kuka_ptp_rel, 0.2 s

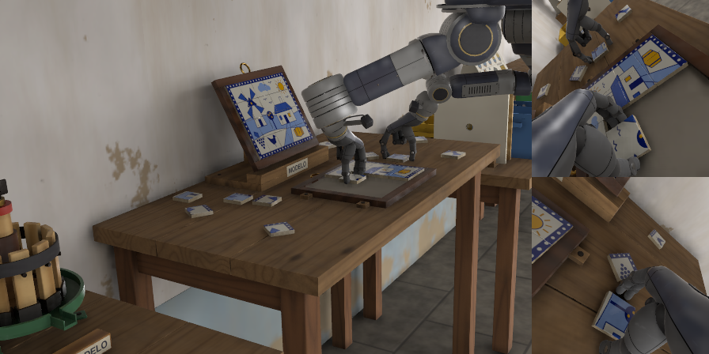R joints 86 51 -109 107 25 -55 39, 449 -277 14, 1 0 -100, 100 -3 1, 68, tips 15 5 124, 23 89 126, 6 88 125, -10 40 66, -21 39 60. L joints 32 67 -100 81 96 -49 -48, 452 10 26, 0 0 -100, -2 100 0, 49, tips 16 -12 124, 23 -77 125, 6 -77 125, -10 -43 56, -22 -42 51. Torso joints 637. Base. Camera -366 1534 522, 56 -78 -27, -82 -57 -5

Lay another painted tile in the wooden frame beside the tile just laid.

R: GRIP(68.3)
L: GRIP(34.8)
L: SET_thumb({thumb_x -0.1, thumb_y 1.2, thumb_z 1.0})
L: SET_middle({middle_x 0.3, middle_y -1.0, middle_z 1.0})
